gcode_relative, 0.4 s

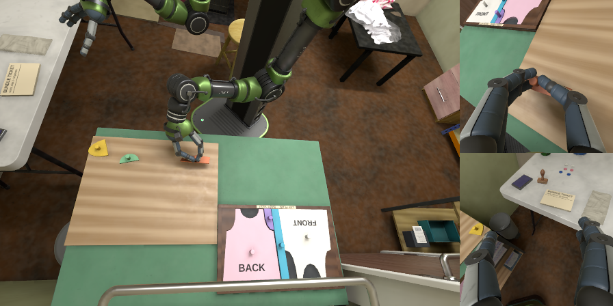R 569 -310 211, 78 -14 -62, -17 -98 0, 126, tips 0 -75 146, 12 74 147, -12 74 147. L 520 216 69, 5 74 -67, 85 -38 -36, 3, tips 0 10 145, 12 -8 146, -12 -13 147. Base. Camera 695 418 766, -37 -17 -91, -71 69 15

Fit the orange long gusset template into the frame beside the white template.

T2 G91 G1 X38.9 Y67.4 Z10.6 A0.4 B-2.6 C-15.6 S0.0
